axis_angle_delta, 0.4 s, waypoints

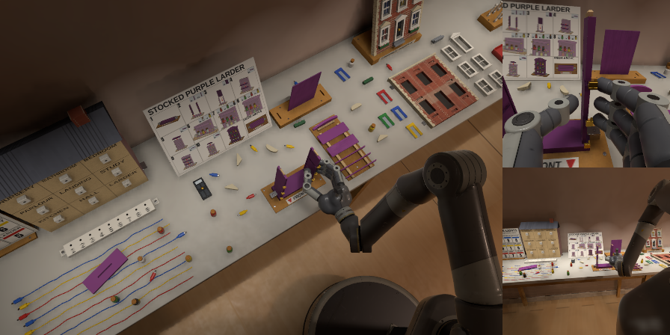R 596 -304 106, 84 -52 -17, -53 -85 0, 22, tips 0 -23 176, 30 21 178, 0 22 178, -30 22 178. Base. Camera 524 227 1300, 20 -33 -92, -84 -54 0

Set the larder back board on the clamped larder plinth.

position: -4.7 2.3 0.0; gripper: 2.2; thumb: 0.0 0.0 0.0; index: 0.0 0.0 0.0; middle: 0.0 0.1 0.0; ring: 0.0 0.0 0.0
